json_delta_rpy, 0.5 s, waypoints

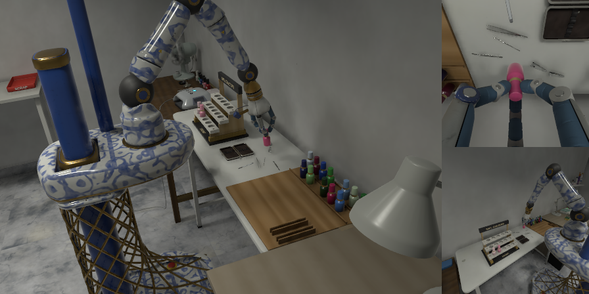R 523 36 126, 24 -1 -97, 49 86 11, 14, tips 0 -15 146, 14 8 146, -12 7 146. Base. Camera -36 -1220 778, 25 85 -46, 94 -32 -9

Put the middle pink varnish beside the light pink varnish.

{"arm": {"position": {"x": -123.5, "y": 148.2, "z": 22.0}, "rotation": {"roll": 0.1, "pitch": 2.0, "yaw": 0.4}, "grip": 0.00, "thumb": {"thumb_x": 0.0, "thumb_y": 8.3, "thumb_z": -4.0}, "index": {"index_x": -11.1, "index_y": -6.0, "index_z": -6.0}, "middle": {"middle_x": 11.3, "middle_y": -6.9, "middle_z": -6.3}}}
